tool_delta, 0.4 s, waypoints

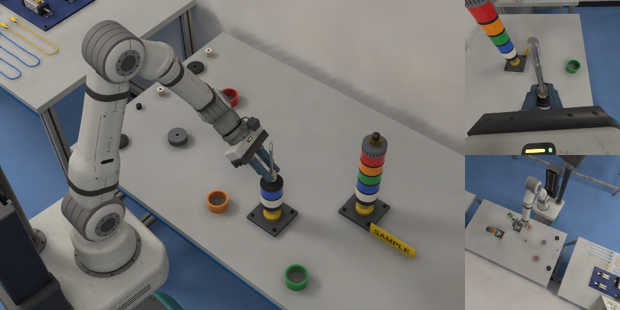R 24 1248 1022, 60 71 -38, -53 0 -85, 22. Base. Camera 2194, -4 75 66, 100 6 0

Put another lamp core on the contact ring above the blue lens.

R493500507500500500489 B500500500
